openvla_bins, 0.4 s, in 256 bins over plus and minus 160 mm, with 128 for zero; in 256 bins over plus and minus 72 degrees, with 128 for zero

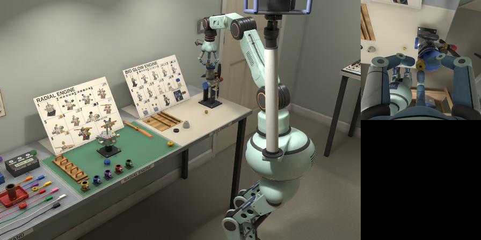R 168 -334 2294, -2 87 49, 92 -17 34, 28, tips 0 -22 133, 19 11 132, -19 11 133. Base. Camera 1871, 2 -88 -48

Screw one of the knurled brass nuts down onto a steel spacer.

128 128 128 130 56 88 50 128 128 128 128 128 128 128 128 128 128 128 128
